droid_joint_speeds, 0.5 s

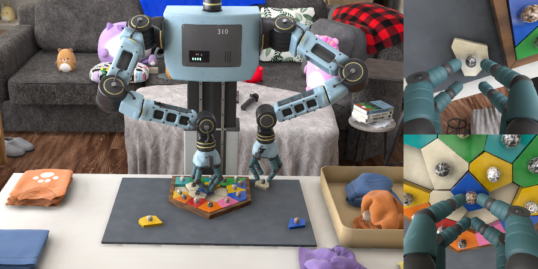R joints 60 20 -106 107 50 -73 -11, 308 -7 845, 6 4 -100, -31 95 1, 11, tips 19 -13 130, 19 14 131, -19 6 128, -19 -6 128. L joints 58 57 -118 133 -140 69 -22, 203 188 839, -7 3 -100, -39 -92 0, 24, tips 19 20 131, 19 -20 131, -19 -19 131, -19 20 131. Torso joints 811. Base. Camera 2037 26 1755, -92 -3 -39, -3 100 0

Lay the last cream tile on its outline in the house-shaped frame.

[-0.01, 0.01, -0.01, 0.00, -0.01, 0.01, 0.00, 1.00, 0.000, -0.010, 0.005, 0.000, 0.014, 0.006, 0.000, 0.006, 0.003, 0.000, -0.006, 0.003, -0.01, -0.01, 0.00, -0.02, 0.00, -0.01, 0.00, 0.87, 0.000, -0.011, -0.001, 0.000, 0.007, 0.000, 0.000, 0.009, 0.000, 0.000, -0.010, 0.000, 0.000, 0.000, 0.000, 0.000]
